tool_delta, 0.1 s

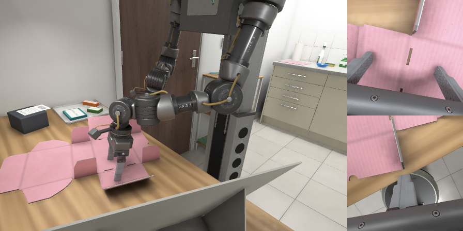R -108 424 865, -22 97 -11, -44 0 90, 0. L -178 451 578, -19 98 -9, -44 0 90, 110. Base. Camera 468, 2 40 92, 100 -6 0

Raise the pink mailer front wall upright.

R511500504500499500501 L497499514500500500501 B500500500
